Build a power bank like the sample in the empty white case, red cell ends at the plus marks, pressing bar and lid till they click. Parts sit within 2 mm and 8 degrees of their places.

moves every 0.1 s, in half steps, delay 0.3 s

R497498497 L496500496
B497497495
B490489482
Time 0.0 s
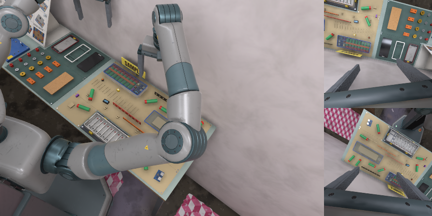C558 R513667382500600500404500526128e525629303 L440674467500600500404500526128e382637412

R500498494 L499496493 B481479466
B472470451
B465464441
B462461435
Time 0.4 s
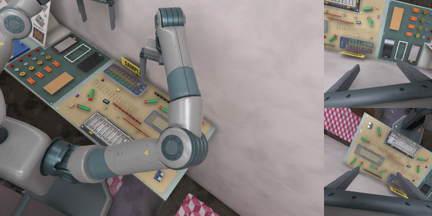C558 R517667375500600499405501530128e526629297 L447674462500600499405501530128e385637410

B462461434
B465464438
B470469448
B478477461
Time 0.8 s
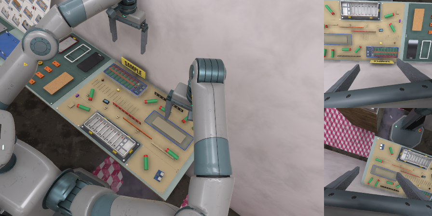C558 R539667328500600500412500547128e532629255 L485673426500600500412500547128e413637389

B488487477
hold
hold
hold
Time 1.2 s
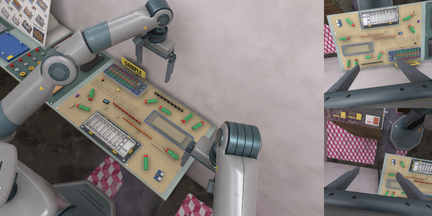C558 R548667290500600501419499559128e530629216 L509673395499600501419499559128e434638367

hold
hold
L496498493
hold
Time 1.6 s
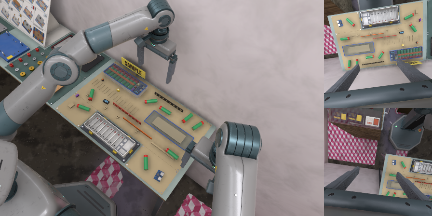C558 R547667291500600499419500559128e530628213 L509674397500600500419500559128e436638365

hold
hold
hold
hold
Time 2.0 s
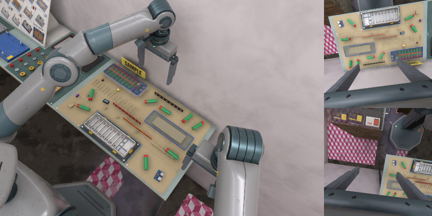C558 R548667290500600500419500559128e530629212 L509674395500600500419500559128e436637365

hold
L494500500e503500503
Le497492506
R497500500e507494499 L494500500e491482508
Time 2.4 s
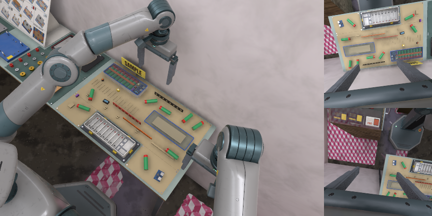C558 R548667290500600500419500559128e530629212 L509674395500600500419500559128e436637365

Re509490497 Le490474510
Re510488496 Le487466510
Re513484496 Le486460511
Re514482495 L496500498e484456515
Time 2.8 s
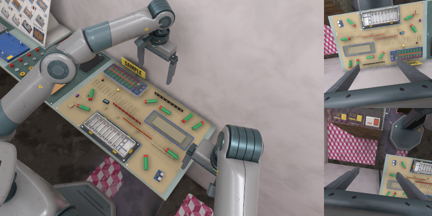C558 R548667290500600500419500559128e530628212 L509674396500600500419500559128e435635366

Re516478493 Le485454517
Re516476493 Le487452515
Re517474492 Le488450517
Re517474492 Le490448515
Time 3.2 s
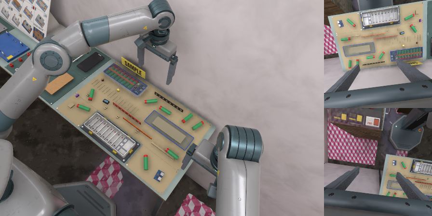C558 R548667290500600500419500559128e532626211 L509674396500600500419500559128e431628368

Re519472493 Le491450517
Re519472493 Le494450517
Re519472493 Le495452515
Re517472495 Le498454516
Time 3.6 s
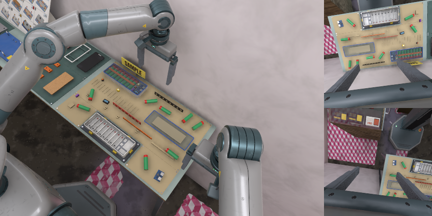C558 R548667290500600500419500559128e534622209 L509674395500600500419500559128e429619370

Re517472495 Le500456514
Re517472495 Le501456513
Re516470496 Le502458514
Re517470498 Le504458513
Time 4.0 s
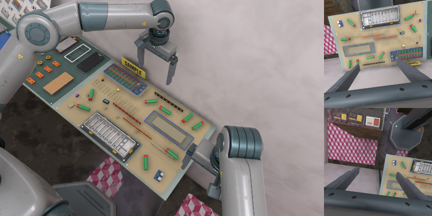C558 R548667290500600500419500559128e537616207 L509674395500600500419500559128e427609373

Re517470498 Le504458513
Re517470498 Le505458511
Re516470499 Le507460513
Re516472499 L496496498e508464512
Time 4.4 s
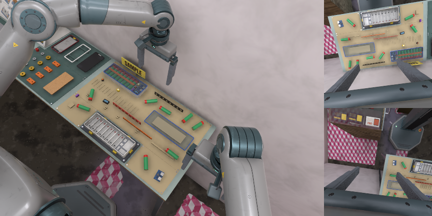C558 R548667290500600500419500559128e539612207 L509674395500600500419500559128e426603375

R496496498e514474500 Le507472510
Re511480500 Le507478507
Re508484500 Le508484506
hold
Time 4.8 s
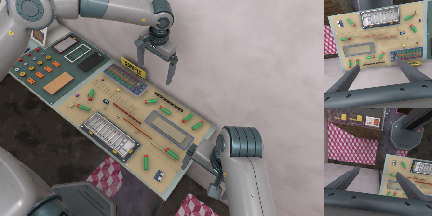C558 R548667290500600500419500559128e541607206 L509674395500600500419500559128e426595376

R497496500e506488503 Le508492503
hold
hold
hold
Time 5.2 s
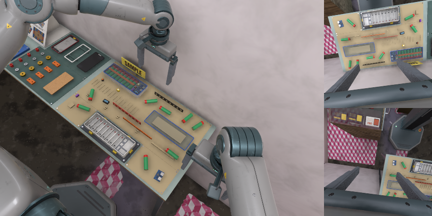C558 R548667290500600500419500559128e543605205 L509674395500600500419500559128e427591378

hold
L483522494500480500471e494508517
L469550491500458500460e484510529
L449588485500432500460e473514542
L440612480499412499460e474510536
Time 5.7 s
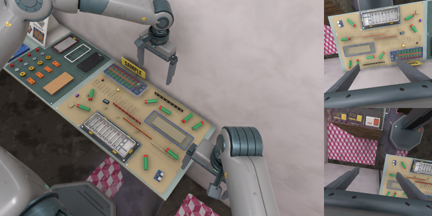C558 R548667290500600500419500559128e543604205 L509674395500600500419500559128e427590378

L429634474499396499460
L423644471500386500460
L420648471500382500469e516500482
L421644473500384500500e523510486
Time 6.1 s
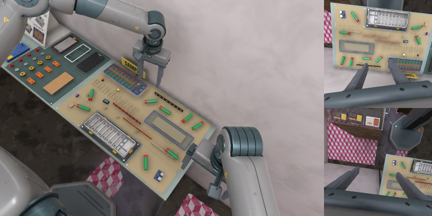C558 R548667290500600500419500559128e543603205 L503686394500600500405500532054e423591383

L424634475500392500500e518528508
L430624478500400500500e509544530
L440608480500414500500e505550540
L451588483499430499500e502548537
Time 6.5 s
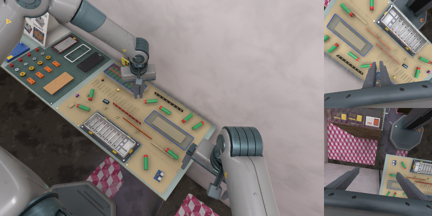C558 R548667290500600500419500559128e543604205 L490712389500600500407500462012e424592382

L468558486499452499500e502536528
L480532491500472500500e501524518
hold
R496498498
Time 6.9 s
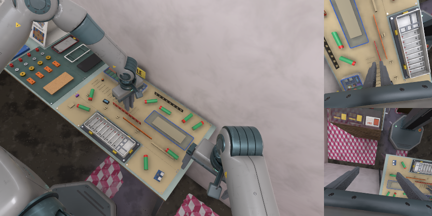C558 R548667290500600500419500559128e543603205 L482728386500600500431500428012e425597386

hold
hold
hold
hold
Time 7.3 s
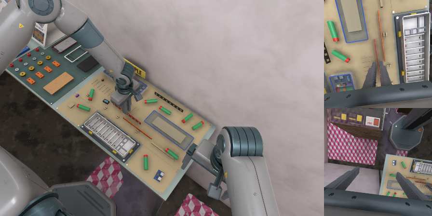C558 R548667290500600500419500559128e543603205 L480732385500600500440500420012e425600388

hold
L494496500
hold
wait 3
L497506500
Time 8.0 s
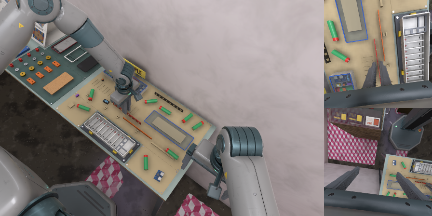C558 R548667290500600500419500559128e543603205 L480732385500600500440500420012e425599388

L499514501501502499500
L499518501e502524514
L499518501e500526517
hold
hold
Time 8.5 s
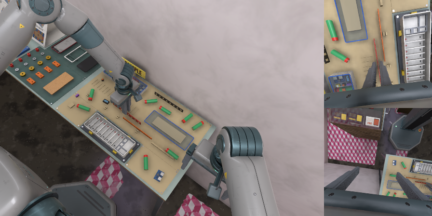C558 R548667290500600500419500559128e543603205 L479734385500600500440500420012e425600388

hold
hold
L497498500500500500488
hold
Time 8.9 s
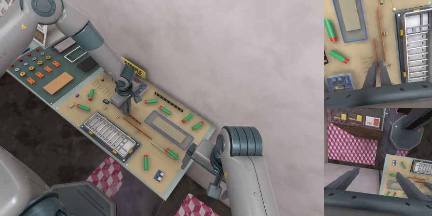C558 R548667290500600500419500559128e543604205 L480736386500600500440500420012e425603390

hold
hold
L496494498
L496474496e481498515
L489450488e460490527
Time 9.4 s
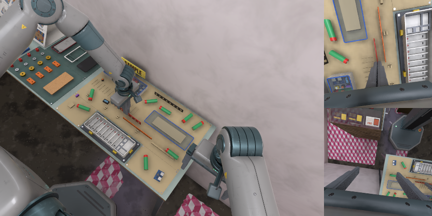C558 R548667290500600500419500559128e543604205 L480736386500600500440500420002e425603390

L467438462e444480534
L442442436500498500500e440478532
L427462418e447484528
L426480413e460498527
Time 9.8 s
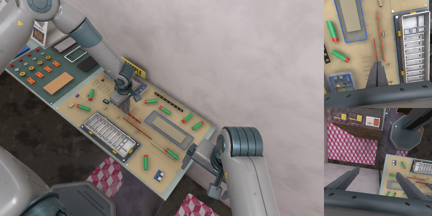C558 R548667290500600500419500559128e543604205 L479731385500600500440500420002e422602392

L435498423e474514528
L451508439e484524526
L467510462e492524521
Le495516513
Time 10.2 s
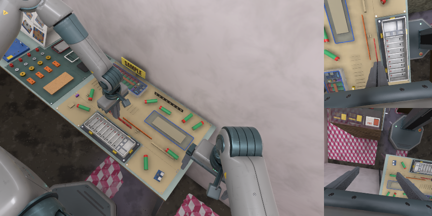C558 R547667290500600500419500559128e543604205 L468725372500600501440501420002e413598396

hold
hold
hold
hold
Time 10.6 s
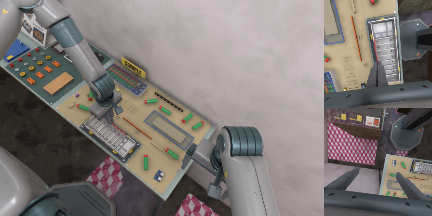C558 R548667290500600500419500559128e543604205 L464727367500600501440501420002e411601399

L496508501
L497516503e501530518
L498520504e498536524
L501520504499500499500e497540525
L500520503e498542524
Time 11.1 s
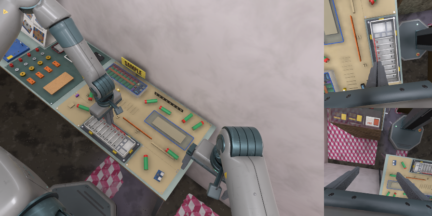C558 R548667290500600500419500559128e543604205 L463727366500600500440500420002e411601399

L499518501e498538521
Le498528516
L497506500
hold
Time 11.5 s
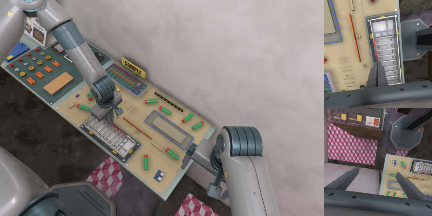C558 R548667290500600500419500559128e543604205 L464731367500600500440500420002e411608404

hold
hold
L497500500
L497496500
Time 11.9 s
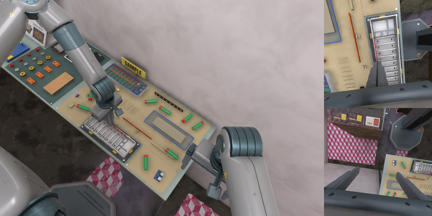C558 R547667290500600500419500559128e543604205 L464732367500600500440500420002e410609405

hold
L497496500500500500510
L499496499500500500508
hold
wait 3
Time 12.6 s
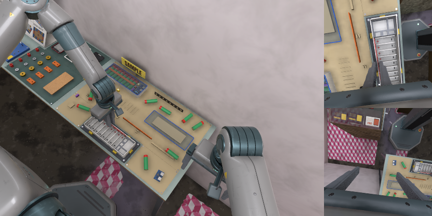C558 R548667290500600500419500559128e543604205 L464732367500600500440500420010e410609405

L510482507501500499500
L525468518503500497500
L557464534504500496500
L586470550506500494500
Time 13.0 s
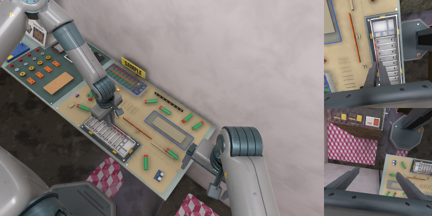C558 R548667290500600500419500559128e543604205 L464732367500600500440500420009e410609405

L612480565509500495500
L628488574510500493505e554534482
L635492578512498492500e561540478
L639494580512498492500e566546473
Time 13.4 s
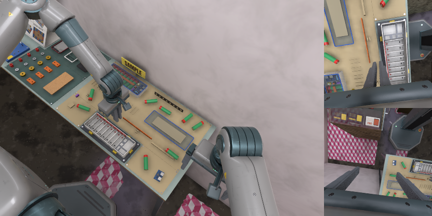C558 R547667290500600500419500559128e543604205 L474727373502600502440503420009e411609404

L639496580510498490500e569552471
L639498583512500489500
L638502581512500489500
L632504578513500490497
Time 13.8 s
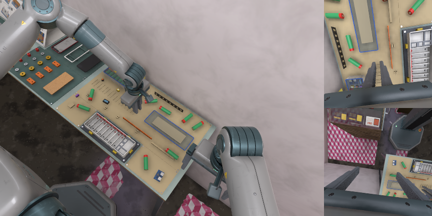C558 R548667290500600500419500559128e543604205 L495726385505600507441509420014e419615401

L618510570512500492497
L600516559510500493500
L575524544507500493500
L552528531
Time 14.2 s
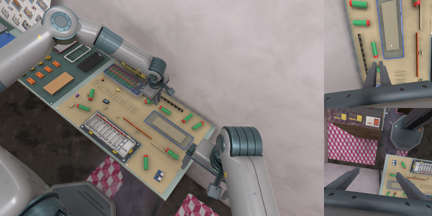C558 R548667290500600500419500559128e543603205 L518726398509599512442515420011e431625396

L529524519504500496500
hold
hold
hold
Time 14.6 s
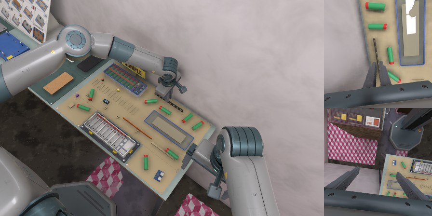C558 R548667290500600500419500559128e543603205 L530730405511598515442519421011e440636390

hold
L496508498
L496516498
L496522498
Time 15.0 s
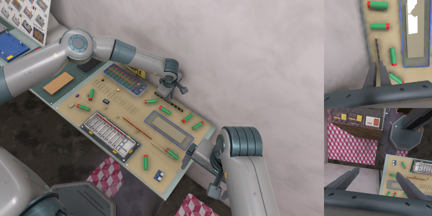C558 R548667290500600500419500559128e543603205 L531731406512598516442520421011e442639388

L497520500
L497512500
L497506500501500499489
hold
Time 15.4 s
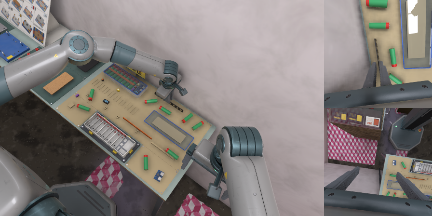C558 R548667290500600500419500559128e543603205 L531734406512598516442520421011e442640388

hold
hold
L496496498
L492474497
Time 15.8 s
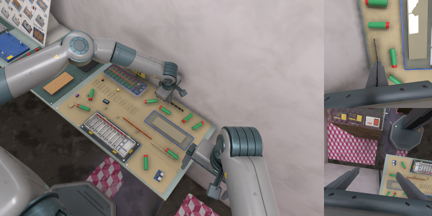C558 R547667290500600500419500559128e543603205 L531735406513598517443521421002e442641388

L482452490499500501500
L453432470497500503500
L421430446496500504500
L389444426493502504500
L371460413491502505500
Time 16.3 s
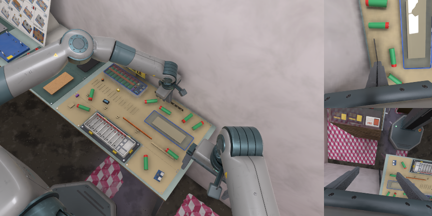C558 R548667290500600500419500559128e543603205 L531733405513598517442521421002e441638389

L358478406490500507500
L354488401488500508500
L350494400490500510500
L350496400490502510500
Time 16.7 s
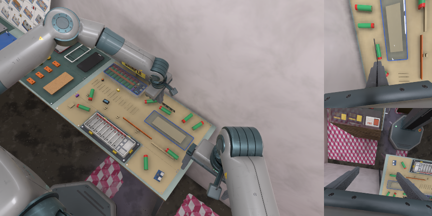C558 R547667290500600500419500559128e543603205 L516724396511598514442518421002e431623396

L350498400490502510500e446454516
L353500400488500508500e453458512
L353504400488500508500e459464509
L355506403488500508500e466474508
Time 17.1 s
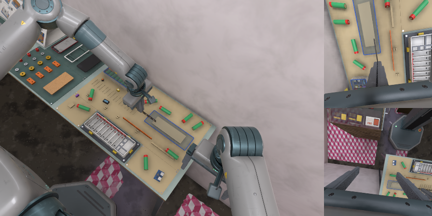C558 R548667290500600500419500559128e543604205 L494722380508599510441512420002e419612400

L368510413490500510500e474480505
L386512424491500508500
L410518440
L433522456496500504500
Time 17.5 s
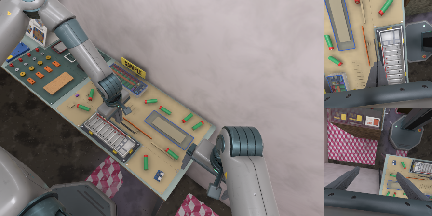C558 R548667290500600500419500559128e543604205 L468723363504600504440506420002e411604402

L457518472
hold
hold
L494500497499500501500
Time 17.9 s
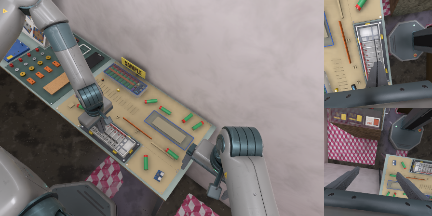C558 R548667290500600500419500559128e543604205 L456725354501600501440502420002e410604402

hold
hold
L497508500
L497516500
